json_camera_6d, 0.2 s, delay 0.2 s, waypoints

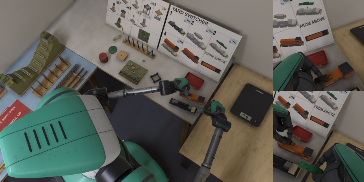R 366 101 1312, -20 26 94, 45 -83 33, 3, tips 15 34 124, 16 59 125, 6 46 62, -10 43 56, -22 41 51. L 276 7 1376, 40 53 75, -49 81 -31, 3, tips 15 -33 124, 16 -59 126, 7 -44 69, -10 -40 60, -21 -40 55. Base. Camera 1349, -11 -41 -90
{"right": {"position": [0.366, 0.101, 1.312], "rotation": [-0.869, -0.493, -0.049, 0.453, -0.830, 0.326], "gripper": 0.003, "thumb": [0.015, 0.034, 0.124], "index": [0.016, 0.059, 0.125], "middle": [0.006, 0.046, 0.062], "ring": [-0.010, 0.043, 0.056], "little": [-0.022, 0.041, 0.051]}, "left": {"position": [0.276, 0.007, 1.376], "rotation": [0.776, 0.242, -0.582, -0.489, 0.813, -0.315], "gripper": 0.003, "thumb": [0.015, -0.033, 0.124], "index": [0.016, -0.059, 0.126], "middle": [0.007, -0.044, 0.069], "ring": [-0.010, -0.040, 0.060], "little": [-0.021, -0.040, 0.055]}, "base": [0.000, 0.000, 0.000]}

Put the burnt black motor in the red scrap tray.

{"right": {"position": [0.366, 0.101, 1.313], "rotation": [-0.869, -0.493, -0.050, 0.453, -0.830, 0.326], "gripper": 0.000, "thumb": [0.017, 0.050, 0.119], "index": [0.018, 0.046, 0.121], "middle": [0.006, 0.045, 0.063], "ring": [-0.010, 0.043, 0.056], "little": [-0.021, 0.041, 0.052]}, "left": {"position": [0.310, -0.066, 1.405], "rotation": [0.729, 0.303, -0.614, -0.563, 0.776, -0.286], "gripper": 0.000, "thumb": [0.016, -0.044, 0.120], "index": [0.018, -0.049, 0.122], "middle": [0.007, -0.044, 0.064], "ring": [-0.010, -0.041, 0.057], "little": [-0.021, -0.041, 0.052]}, "base": [0.000, 0.000, -0.001]}
